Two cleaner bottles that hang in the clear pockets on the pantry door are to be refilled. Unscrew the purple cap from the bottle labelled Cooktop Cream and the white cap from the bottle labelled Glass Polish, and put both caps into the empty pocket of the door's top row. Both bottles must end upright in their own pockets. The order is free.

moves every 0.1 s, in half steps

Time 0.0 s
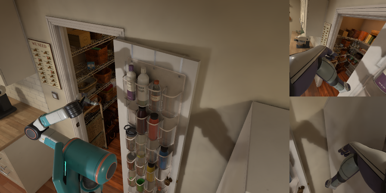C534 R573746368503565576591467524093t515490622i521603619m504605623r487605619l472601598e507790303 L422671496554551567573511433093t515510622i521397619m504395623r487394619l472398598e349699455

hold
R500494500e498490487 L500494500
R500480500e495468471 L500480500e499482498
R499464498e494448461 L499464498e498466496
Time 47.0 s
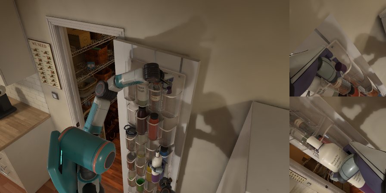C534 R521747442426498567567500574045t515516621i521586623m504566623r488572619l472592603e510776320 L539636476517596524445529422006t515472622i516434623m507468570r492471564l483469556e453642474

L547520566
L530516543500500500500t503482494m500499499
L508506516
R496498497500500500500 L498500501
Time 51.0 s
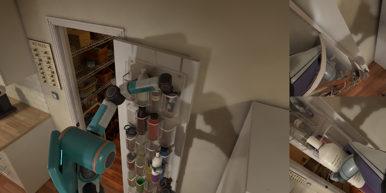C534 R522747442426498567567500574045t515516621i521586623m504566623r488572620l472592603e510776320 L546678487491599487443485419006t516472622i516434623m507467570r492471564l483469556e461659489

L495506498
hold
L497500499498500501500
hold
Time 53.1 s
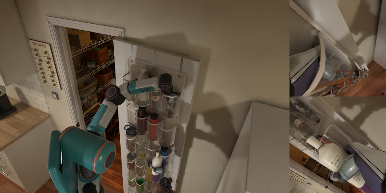C534 R522747442426498567567500574046t515516621i521587623m505566623r487571619l471593603e510776320 L546678487491599488443485419014t516472622i521420623m507467570r493471565l484469556e461659489

Rr500497500 L501470502512500492500
L501468502512500492500
L504460503512500492500
L504452503512500492500e496478479
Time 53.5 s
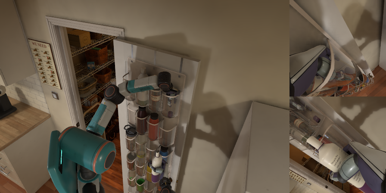C534 R522747442426498567567500574046t515516621i521587623m505566623r487572620l471593603e510776320 L547670488498600497442496419014t516472622i521420623m507467570r493471565l484469556e461656487

Rr500498500 L501440502513500491500e496474475
L498430501514500488500i501499500e498472474
L497422499518500487500e493472472
L495418494523500484500e488470472
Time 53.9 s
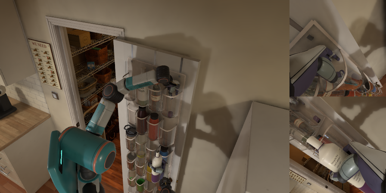C534 R522747442426498567567500574046t515516621i521587623m505566623r487573620l471593603e510776320 L548655489506600508442510419014t516472622i521420623m507467570r493471565l484469556e460650481

L485416479525498483500e482468473
L472418462523500484500e476468474
L462442452518500487500e470474484
L461472448512500492500e470482493
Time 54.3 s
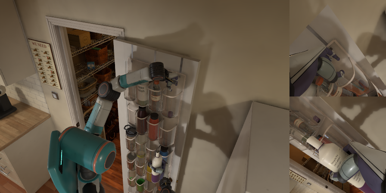C534 R522747441426498567567500574046t515516621i521587623m505566623r487573620l471593603e510776320 L543639482517595525445530422014t516472622i522420623m507467570r493471565l484469556e454644476

L476490470504500496500
L494498492
hold
hold
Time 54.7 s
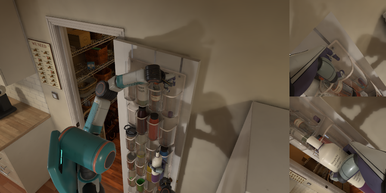C534 R522747442426498567567500574046t515516621i521587623m505566623r487573620l471593603e510776320 L540638479519594527446533423014t516472622i522420623m507467570r493471565l484469556e452643476

hold
hold
L494496496
L498498496
